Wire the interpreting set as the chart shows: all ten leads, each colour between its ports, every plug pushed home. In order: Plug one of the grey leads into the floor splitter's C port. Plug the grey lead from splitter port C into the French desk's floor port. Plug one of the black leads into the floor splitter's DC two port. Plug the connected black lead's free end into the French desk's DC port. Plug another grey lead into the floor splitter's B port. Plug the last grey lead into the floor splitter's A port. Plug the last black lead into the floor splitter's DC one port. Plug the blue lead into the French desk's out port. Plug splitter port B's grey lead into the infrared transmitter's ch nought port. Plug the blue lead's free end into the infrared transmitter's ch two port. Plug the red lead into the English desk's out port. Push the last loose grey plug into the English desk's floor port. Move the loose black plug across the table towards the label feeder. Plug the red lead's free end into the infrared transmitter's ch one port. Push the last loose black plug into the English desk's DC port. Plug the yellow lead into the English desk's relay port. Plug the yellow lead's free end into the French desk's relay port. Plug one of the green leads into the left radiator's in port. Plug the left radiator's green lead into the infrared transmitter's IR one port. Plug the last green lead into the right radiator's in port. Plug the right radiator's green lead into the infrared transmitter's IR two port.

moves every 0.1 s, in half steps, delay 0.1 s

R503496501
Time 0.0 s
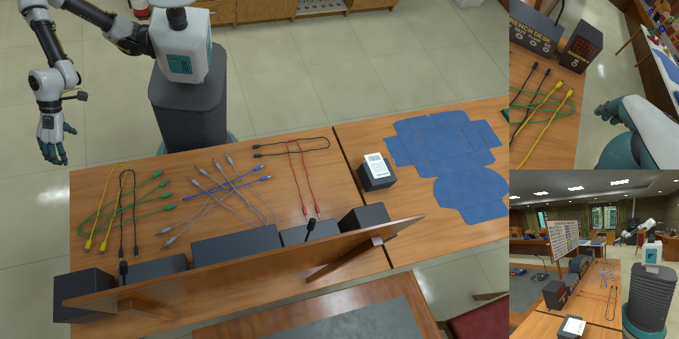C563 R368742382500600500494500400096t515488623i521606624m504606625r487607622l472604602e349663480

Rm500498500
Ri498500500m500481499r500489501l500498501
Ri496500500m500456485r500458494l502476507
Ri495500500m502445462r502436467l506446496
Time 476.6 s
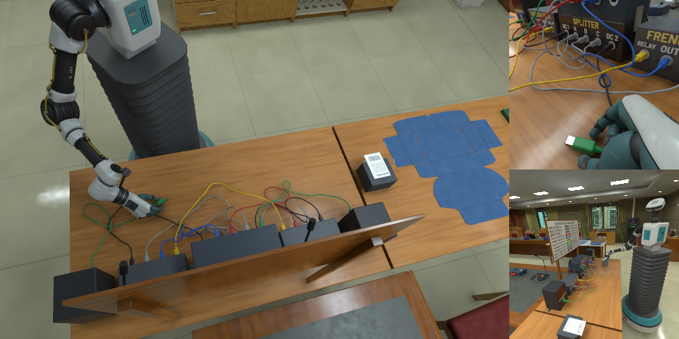C563 R432805358548579539563500423014t516526625i515567625m507543574r490540566l479539560e350746422

Rt499506500i500494500
Rt499505500i501494500
Rt499505500i501494500
Rt499506500i501494500
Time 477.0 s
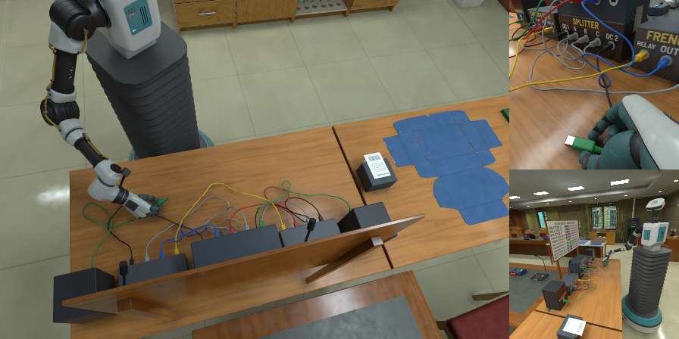C563 R432805358548579539563500423005t516532625i516561626m507543574r490540566l479539560e349746422

Rt499504499i500496499
Rt499509497i501492497m500500498r500500498l500500499
Rt500513495i502487495m500500497r500500497l500500497
Rt500514495i502487495m500500497l501500497
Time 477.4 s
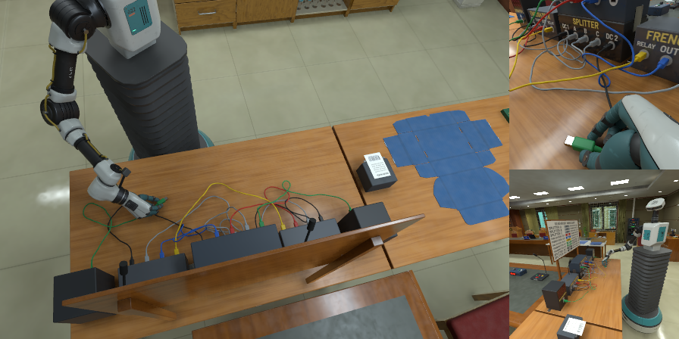C563 R432805358548579539563500423003t517533625i516559626m507543572r490540565l479539558e349746422

Rt500515495i502486495m500500497r500500497
Rm500500497r500500497l501501497
Rm500500497r500500497
hold
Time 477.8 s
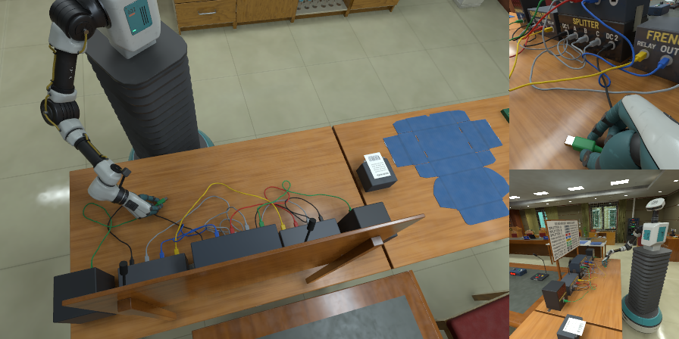C563 R432805358548579539563500423003t516533624i516559626m507544569r490540562l479540555e349746422

Rm500500497r500500497l500500498
R502496504t500518494i503483494m500500497l500500498
R502478504t502528488i505473487m500500497r500501498l500501498
R501454502t502531486i506470485m500501498l500501499
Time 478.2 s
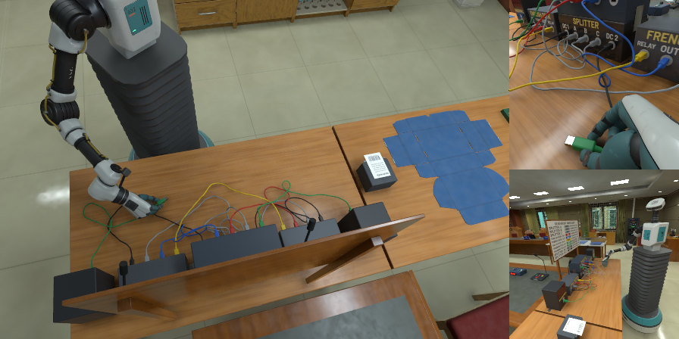C563 R432805359548579539563500423002t516534624i516559626m507544565r491540558l479540553e349746422

R502432499500504500500t502523491i504477490m500501498r499501498l500501499
R501424497500508500500t501516495i502483494m500501498l500501499
R502430492500520500500r499501499
R502442487500532500500r500502499l500501499
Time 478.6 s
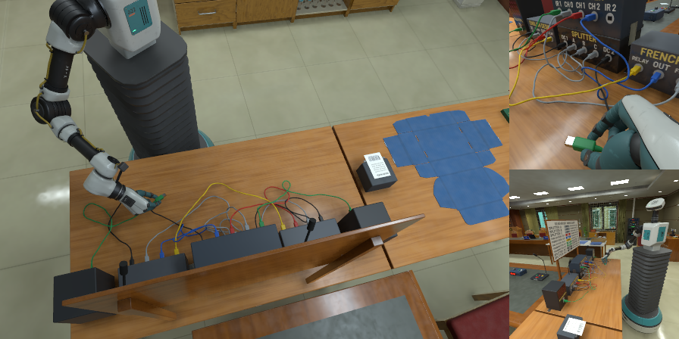C563 R432791357551579535557500418003t515534624i516559626m507545563r490541557l478542551e342741421

R504458486500540500500t502519494i503481493
R504468486499542498500t502522492i504478491
R503474485501542497500t503526490i505475489
R505476484501544497500t504529487i506471486
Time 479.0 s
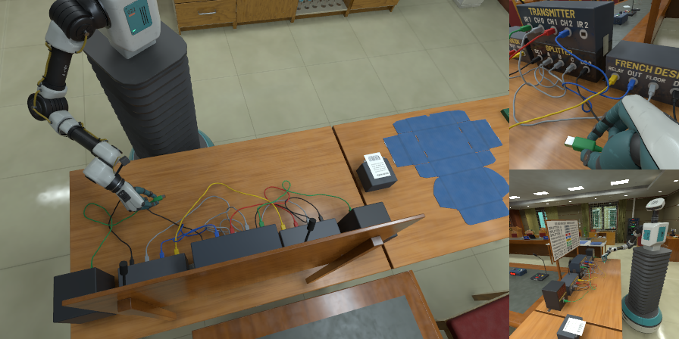C563 R432786354558579522536500407003t516534625i516559626m507545563r490542556l478542551e341743426

R505476484500544500500t504532486i506469484
R505478484500544500500t504534483i507466481
R505476484500542500500
R505476484500542500500
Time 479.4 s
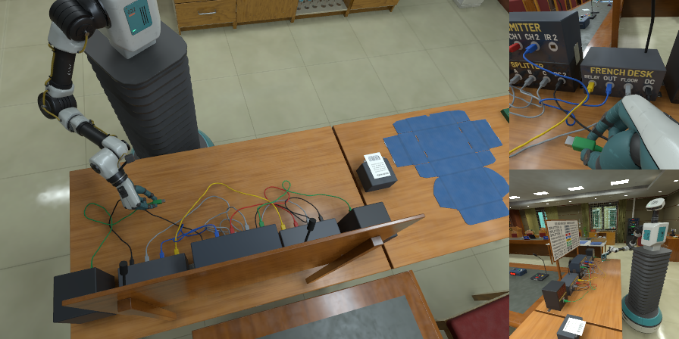C563 R433782350562578505508500400002t516535624i516559626m507545563r490543556l478542551e346749432

R507476483500544500500
R507476483499544498500
R507476485499544498500
R506476485498542501500
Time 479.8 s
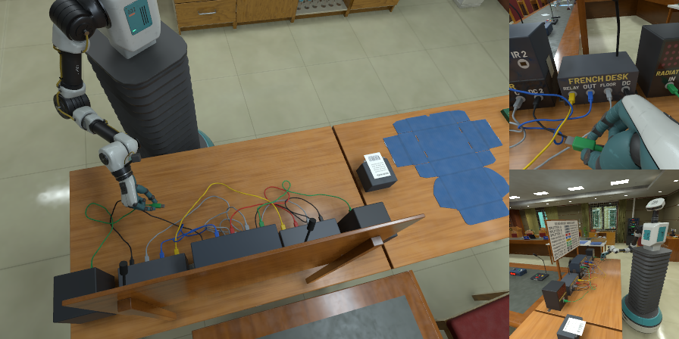C563 R434777346562578487480500402002t516535624i516559626m507545563r490543556l478542551e356754437

R507476483500542500500
R507478483500542500500
R507476483500542500500
R507476485498542501500
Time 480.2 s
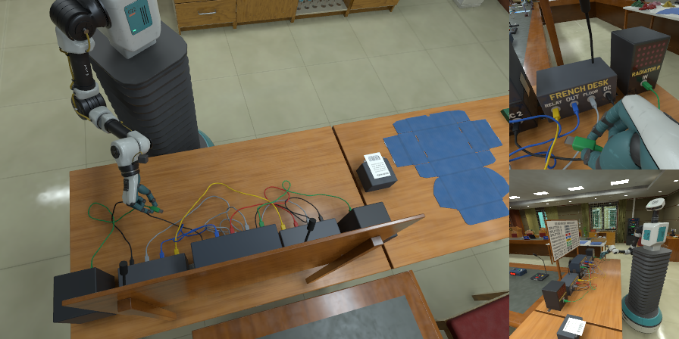C563 R434773342556578471454500411002t516535624i516559626m507545563r490543556l478542551e370758439

R507476483498542501500t504530486i506469484
R507476485500544500500t505532485i507467483
R507476483500544500500t504531486i506468484
R509474484500542500500t505532485i507467483
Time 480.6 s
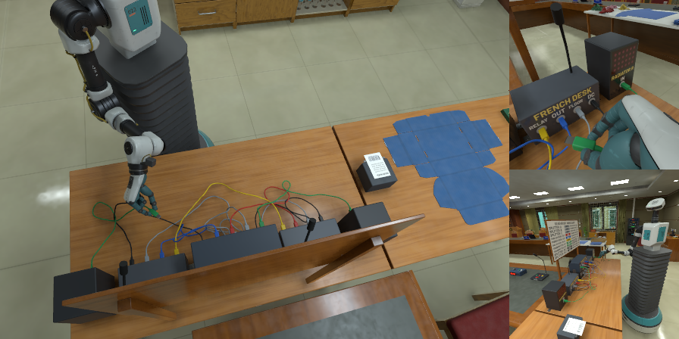C563 R435769337544577455429500430002t516535624i516559626m507545563r490543556l478542551e384758438

R508474482498542501500t504531486i507468484r500501499
R509476484498542501500t503526489i505473487
R507476483500544500500t502518494i504480492m500501499
R508474482500544500500t502515495i503482493
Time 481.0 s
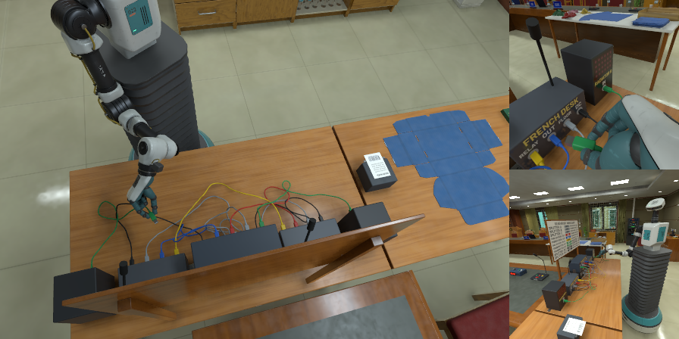C563 R436765333530577444412500452003t516534624i518559626m507545562r490543555l478542551e397755434

R507474485500540500500t502516495
R508478486498536501500m500499500
R505482488500528500500
R503486494500520500500
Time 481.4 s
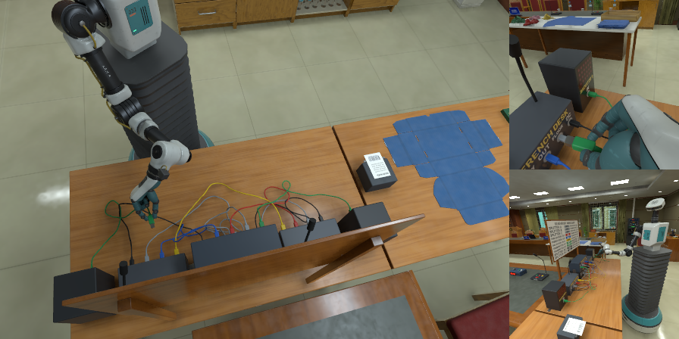C563 R437762330518577439404499471003t516533625i516559626m507545562r490543555l478542551e407750428

hold
R501494502500504500500
hold
hold
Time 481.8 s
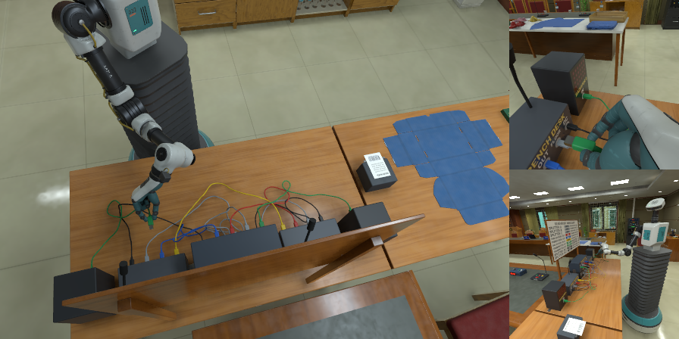C563 R437761330515577438403500476003t516533625i516559626m507545562r490543555l478542551e409749427

hold
hold
hold
hold
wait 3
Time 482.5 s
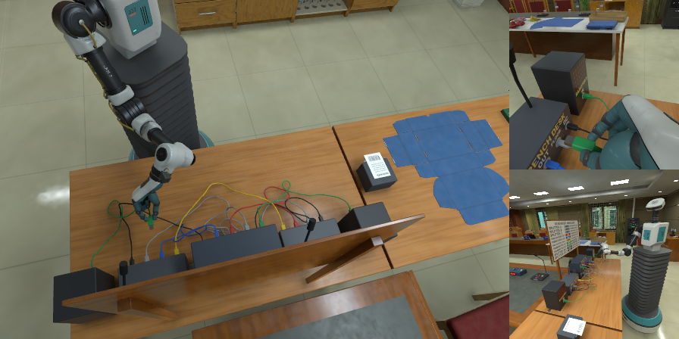C563 R437761330515577438403500476003t516533625i516559626m507545562r490543555l478542551e409749427

hold
hold
hold
hold
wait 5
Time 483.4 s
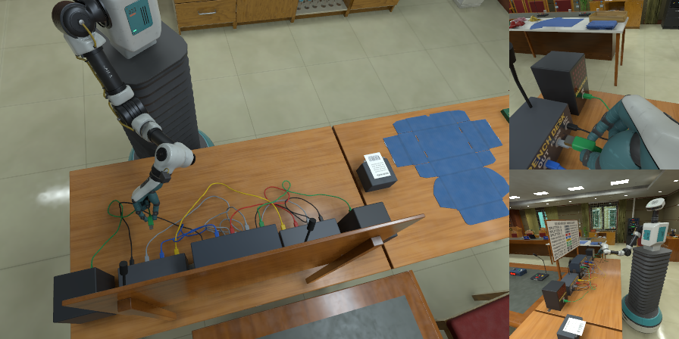C563 R437761330515577438403500476003t517533625i516559626m507545562r490543555l478542551e409749427

hold
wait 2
Rt502518494i503483494
hold
hold
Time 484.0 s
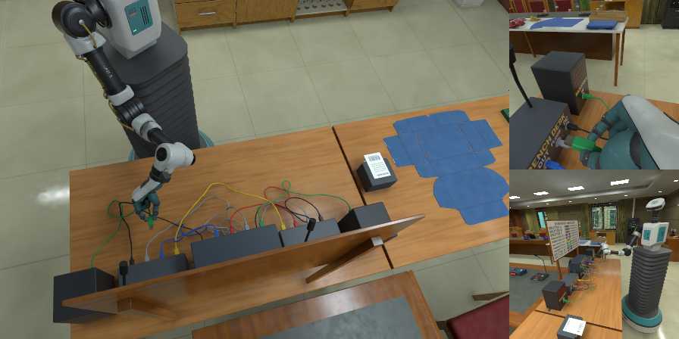C563 R437761330515577438403500476003t517533625i516559626m507545562r490543555l478542551e409749427

hold
hold
hold
hold
hold
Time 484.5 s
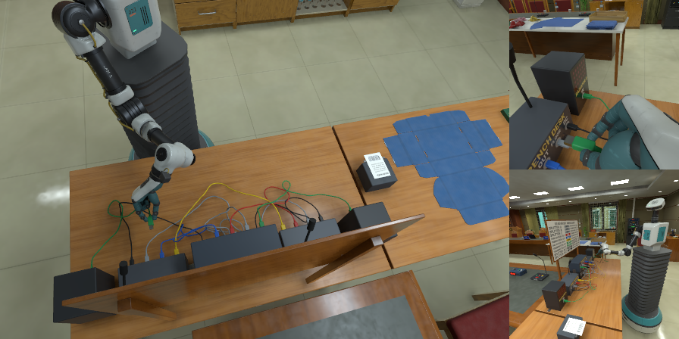C563 R437761330515577438403500476003t517534625i516559626m507545562r490543555l478542551e409749427

hold
hold
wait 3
B501502500
B506510500
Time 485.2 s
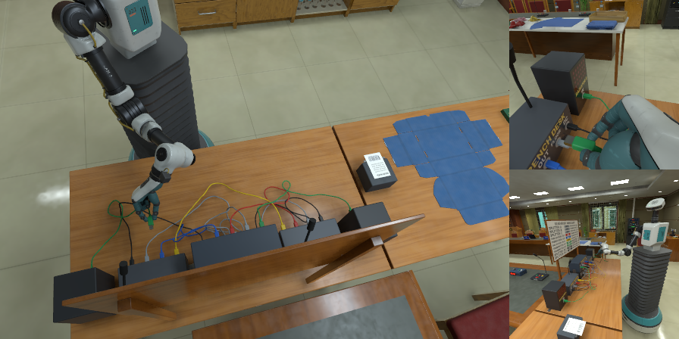C563 R437761330515577438403500476003t517534625i516559626m507545562r490543555l478542551e409749427

B514523500
R507496505 B523536501
B529545501
B531550501
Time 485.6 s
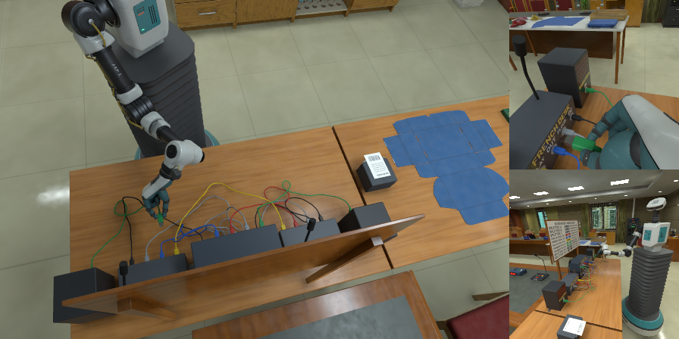C563 R455761335516577438403500475003t517534625i516559626m507545562r490543555l478542551e424749431

B531550501
B527543501
B521534500
B512520500
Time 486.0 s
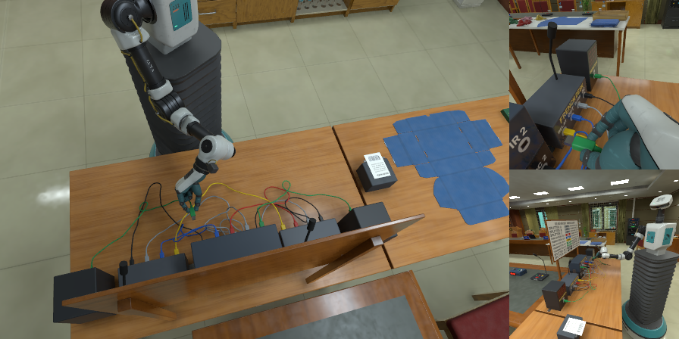C563 R473761339515577438403499475003t517534625i516559626m507545562r490543555l478542551e444749436

hold
hold
hold
hold
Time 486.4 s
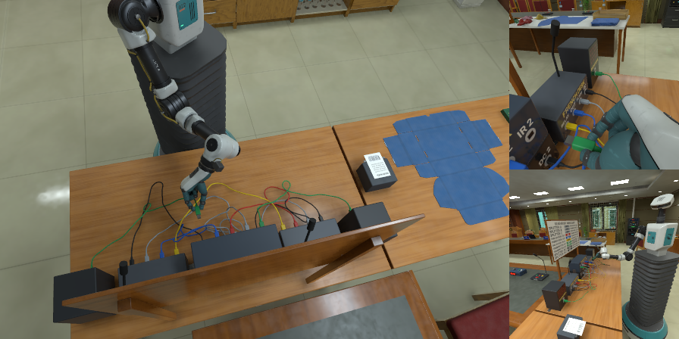C563 R473761339516577438403500475003t517534625i516559626m507545562r490543555l478542551e446749436

hold
hold
hold
hold
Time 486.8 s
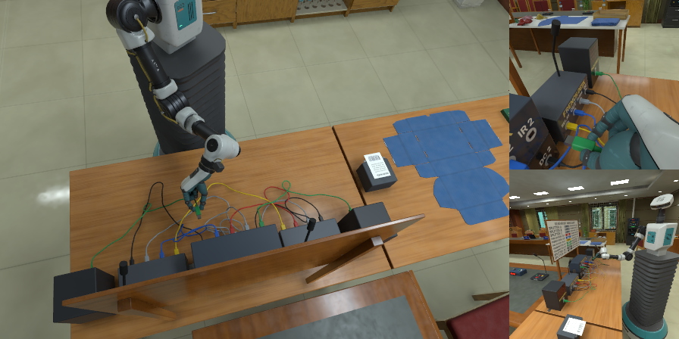C563 R475761340515577438403499475003t517534625i516559626m507545562r490543555l478542551e447749436

hold
hold
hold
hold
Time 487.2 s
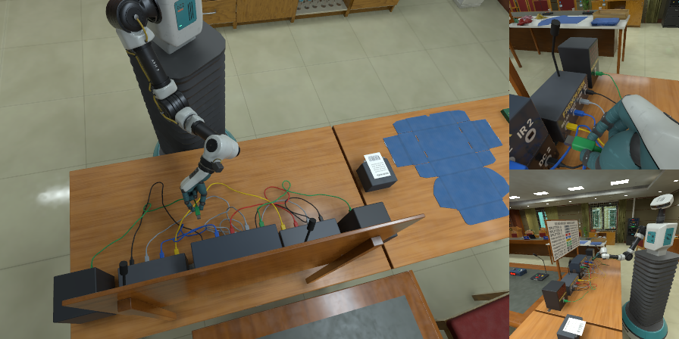C563 R474761339515577438403500475003t517534625i516559626m507545562r490543555l478542551e446749436

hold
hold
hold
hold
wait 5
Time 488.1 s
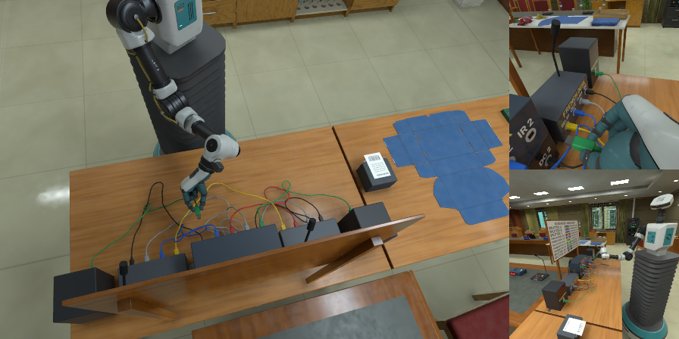C563 R474761339515577438403500475003t517534625i516559626m507545562r490543555l478542551e446749436

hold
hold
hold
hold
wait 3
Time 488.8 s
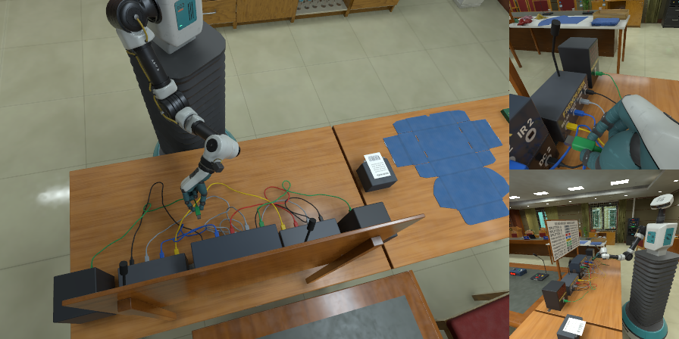C563 R474761339515577438403500475003t517534625i516559626m507545562r490543555l478542551e446749436

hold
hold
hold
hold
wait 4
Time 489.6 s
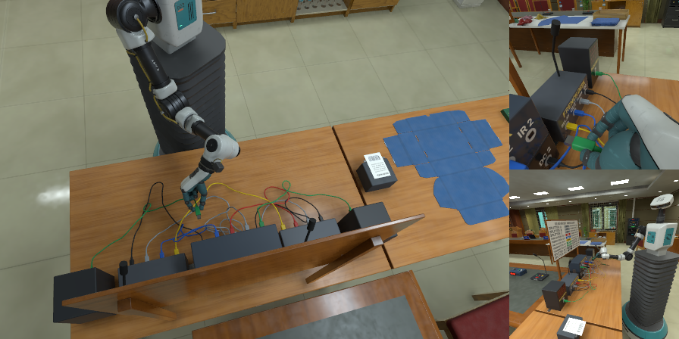C563 R474761339515577438403500475003t517534625i516559626m507545562r490543555l478542551e446749436

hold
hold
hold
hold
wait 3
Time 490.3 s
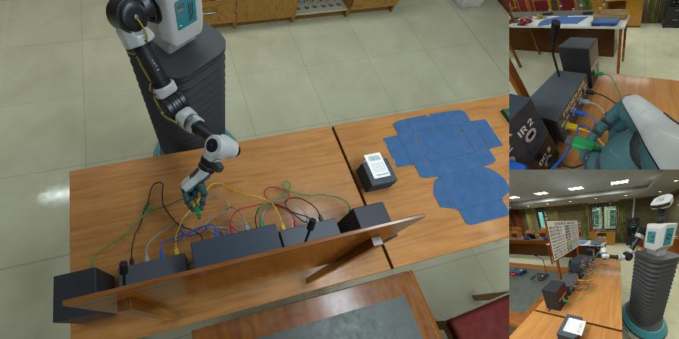C563 R474761339515577438403500475003t517534625i516559626m507545562r490543555l478542551e446749436

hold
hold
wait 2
R504504482t501516494i503482493
R507514462
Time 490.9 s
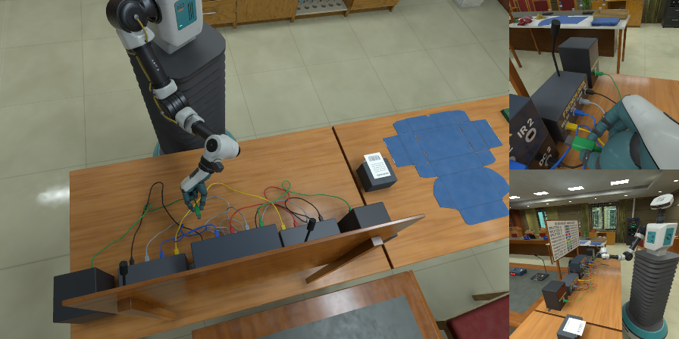C563 R475761339515577438403500475003t517534625i516559626m507545562r490543555l478542551e446749436

R512522443
R512524439t501518494
R512522443t502521493i504479491
R508516457t503524491i505476489
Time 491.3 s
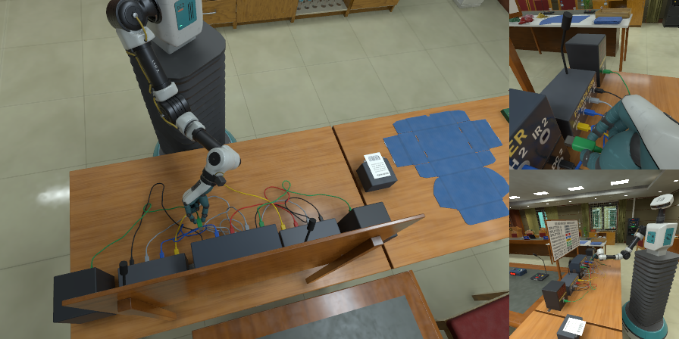C563 R477767326515577438403499475003t516534624i517559626m507545562r490543555l478542551e449744428

R505506477t503527489i505473487
Rt504530487i505470485
Rt502522492i504478490
Rt502515495i503484494
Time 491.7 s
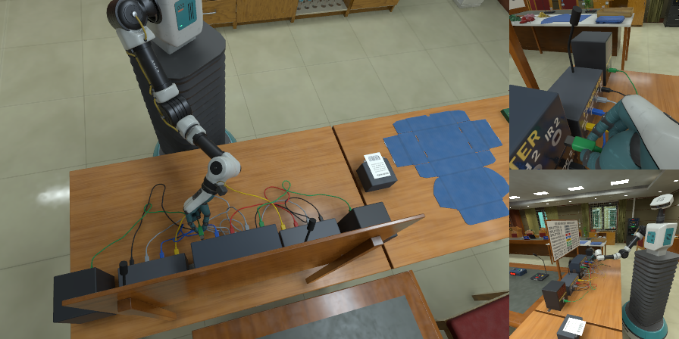C563 R477768324515577438403500475003t516534624i517558626m507545562r490543555l478542551e450742425

hold
hold
hold
hold
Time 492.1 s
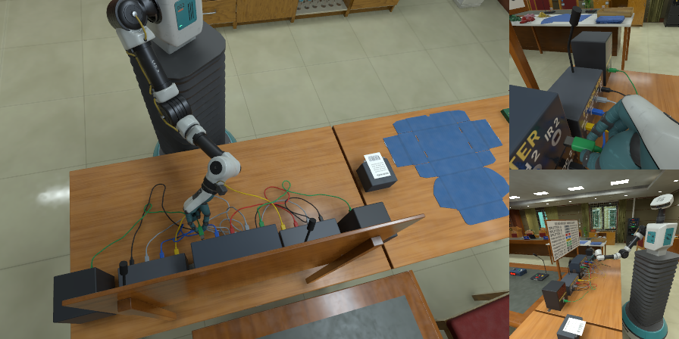C563 R477768324515577438403500475003t516533625i516558626m507545562r490543555l478542551e450742425

hold
hold
hold
hold
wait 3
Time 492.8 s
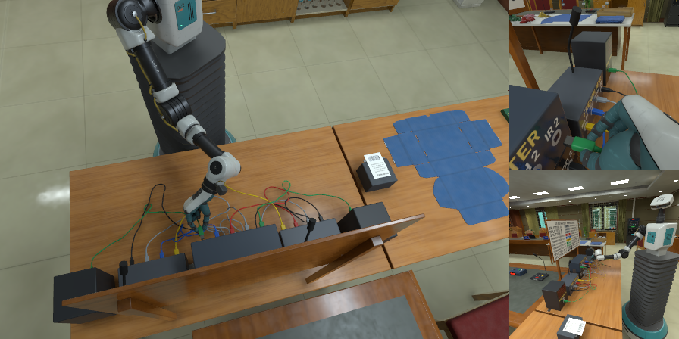C563 R477768324515577438403500475003t516533624i516558626m507545562r490543555l478542551e450742425

hold
R503496494503504505500
R504496486507506508500
R507494483508506510500
R505494484506504506500
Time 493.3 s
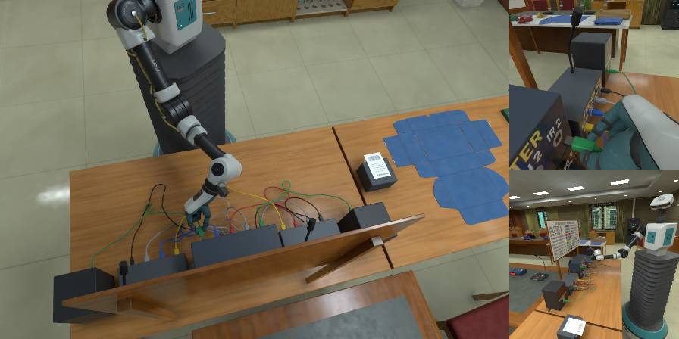C563 R478768322511579440403497478003t516533624i516558626m507545562r490543555l478542551e453738422

R504492486504502503500
R503494489
R502496495
hold
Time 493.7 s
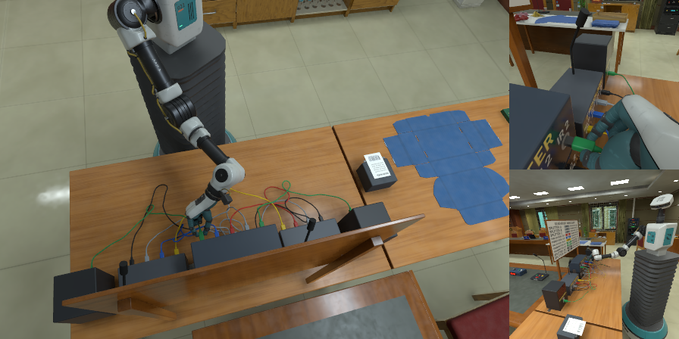C563 R479768319509581442402496479003t516533624i516558626m507545562r490543555l478542551e455734419

Rt503518494i502483493
Rt504521493i503480492
Rt504524491i504477490
Rt504527489i505474488
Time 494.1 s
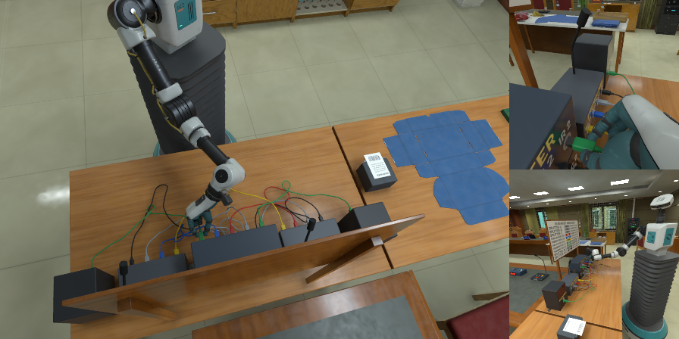C563 R479768319509581442402496479003t516534624i516559626m507545562r490543555l478542551e455734419

Rt505529488i506471486
Rt505532486i505468483
Rt504528488i505472486
Rt505531487i506470485
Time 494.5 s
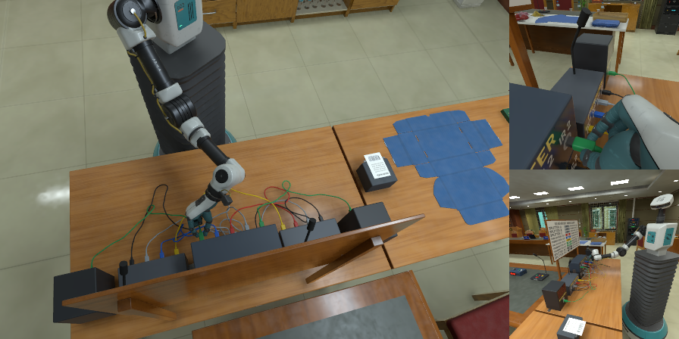C563 R479768319509581442402496479003t517534624i516558625m507545562r490543555l478542551e455734419

Rt505532486i506469484
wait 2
R504494498
R507494496
R510494492
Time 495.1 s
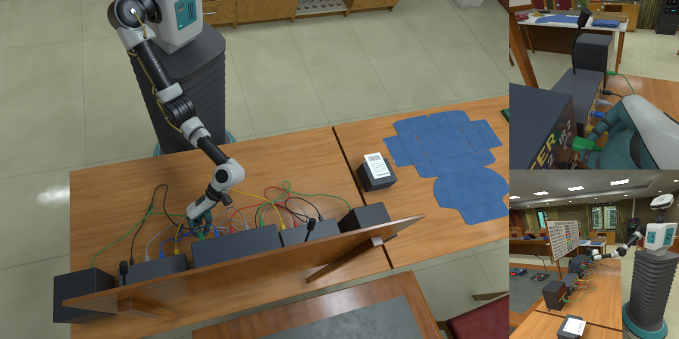C563 R479767319509581442402496479002t517534624i516558626m507545562r490543555l478542551e456733419

R510494490
R509494488
R509494488
R509494484
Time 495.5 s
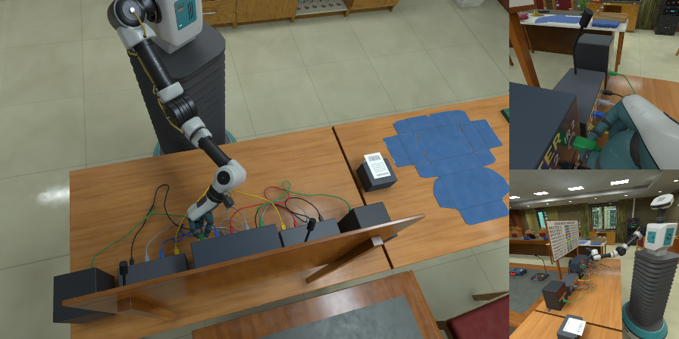C563 R480767318508581442402495479002t517534624i516559626m507545562r490543555l478542551e457731417

R510494481
R508494482
Rt504531485
hold
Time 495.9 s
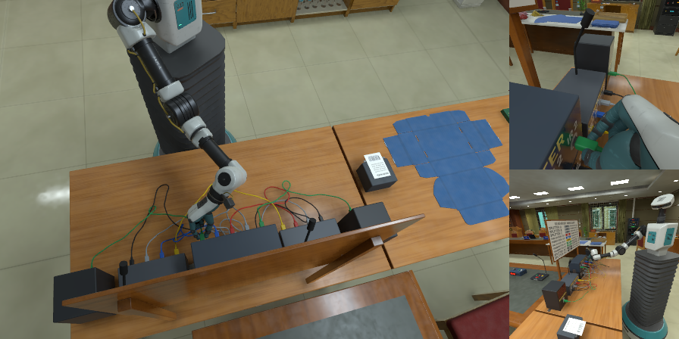C563 R480767317508581442402496479002t514535624i516560626m507545562r490543555l478542551e458729416

hold
hold
hold
hold
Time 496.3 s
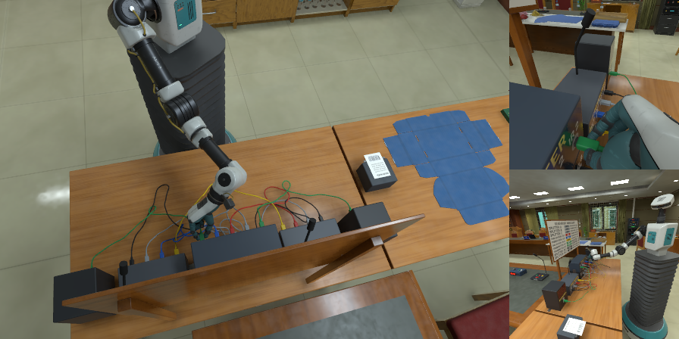C563 R480767316508581442402496479001t512536623i515561626m507545562r490543555l478542551e458729416

hold
hold
hold
R508496493t508533484i508462479
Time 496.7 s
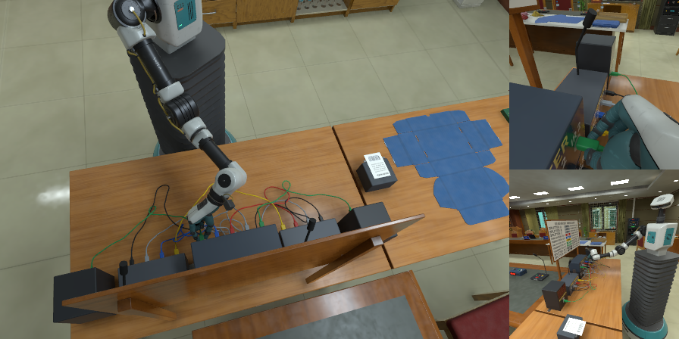C563 R480767316508581442402496479001t512537623i515561626m507545562r490543555l478542551e458729416

R508496489t508534483i508461478
R509494488t509534482
hold
hold
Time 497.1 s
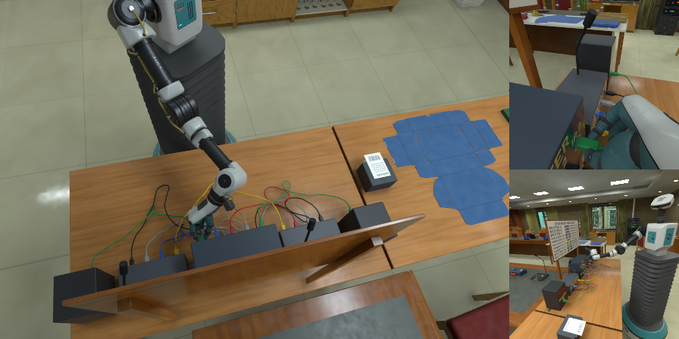C563 R480767315508581442402495480001t512537623i515561626m507545562r490543555l478542551e459728415

hold
R505496497
R502496504
R499496507
R499496510
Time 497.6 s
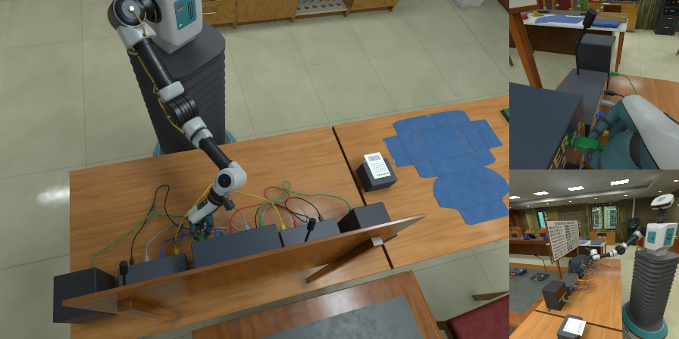C563 R480767316509581442402496479001t513537623i516561626m507545562r490543555l478542551e458730416

R499496510
hold
Rt506531485i507463480
Rt507534482i508460477
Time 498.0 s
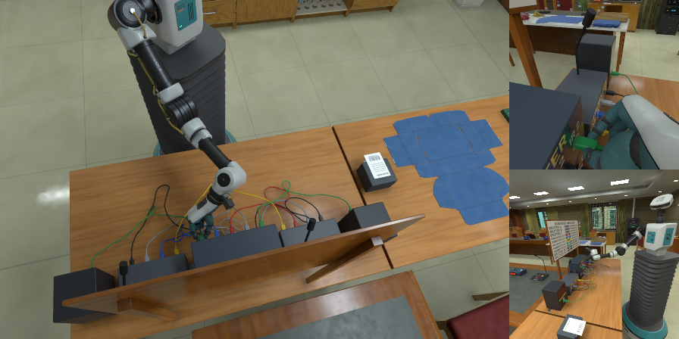C563 R480767316509581442402496479001t514536624i516561626m507545562r490543555l478542551e457731417

hold
Rt503519493i503478491
Rt499500500i501500500
Rt500498500i501502500
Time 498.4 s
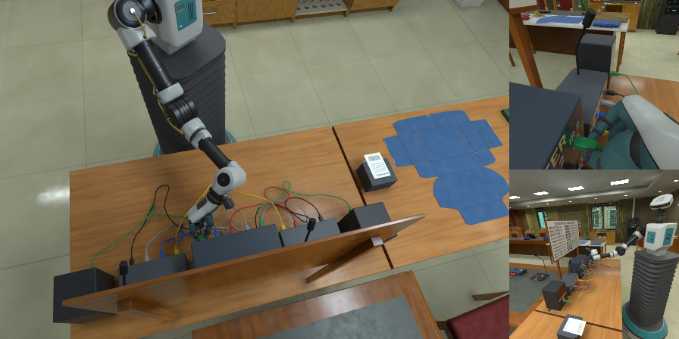C563 R480767316509581442402496479002t514535624i515561626m507545562r490543555l478542551e457731417

Rt500496500i500504500
Rt500492500i499507499m500500502r500499502l500499501
Rt501492500m500500506r500498506l501497503
Ri500503499m499499509r500499504l500499504
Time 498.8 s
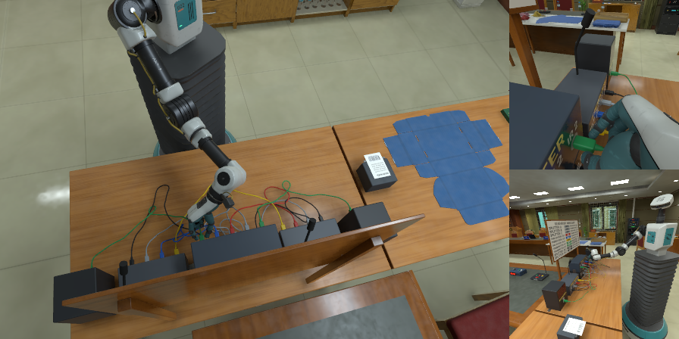C563 R480767317509581442402496479014t514527624i515569625m507544566r490542559l479540553e457732417

Rt501498500m499498508r500497504l501498504
Ri500498500m499499506r500499505l500499506
Rm500500502
Rm500501502
